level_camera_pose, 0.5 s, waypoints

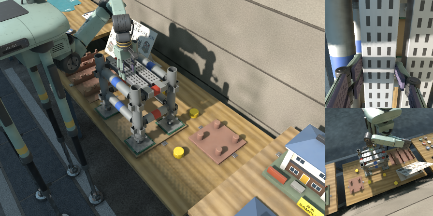R -155 757 1022, 2 100 2, 77 -3 63, 49. Base. Camera 1770, 0 69 72, 100 0 0
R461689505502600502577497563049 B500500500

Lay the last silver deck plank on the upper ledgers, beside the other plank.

R461690505502600502577497563064 B499500500
